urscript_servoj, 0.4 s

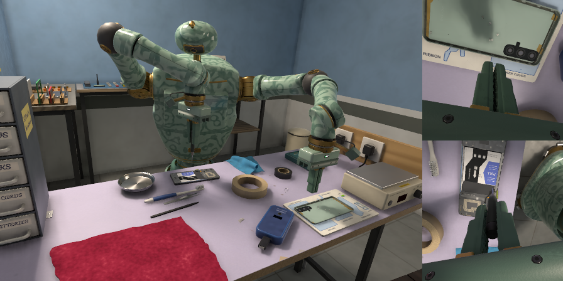R joints 147 11 -116 104 -80 80 -74, 477 -16 128, 1 -1 -100, -77 -64 0, 11. L joints 128 39 -122 69 -96 89 22, 667 327 57, 4 -1 -100, 40 -92 2, 2. Torso joints 140. Base. Camera 1282 -34 419, -94 9 -34, 8 100 5
servoj([2.5617, 0.1885, -2.0258, 1.8235, -1.3881, 1.3939, -1.2913]) # right
rq_move(229) # right
servoj([2.2254, 0.6792, -2.1239, 1.2108, -1.6785, 1.5521, 0.3756]) # left
rq_move(250) # left
set_torso([0.140])
set_base([0.000, 0.000, 0.0000])

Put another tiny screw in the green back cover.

servoj([2.6109, 0.1945, -2.1131, 1.8374, -1.3192, 1.3161, -0.4386]) # right
rq_move(255) # right
servoj([2.1405, 0.6769, -2.1212, 1.0905, -1.6823, 1.4683, 0.3119]) # left
rq_move(243) # left
set_torso([0.138])
set_base([0.000, 0.000, -0.0001])
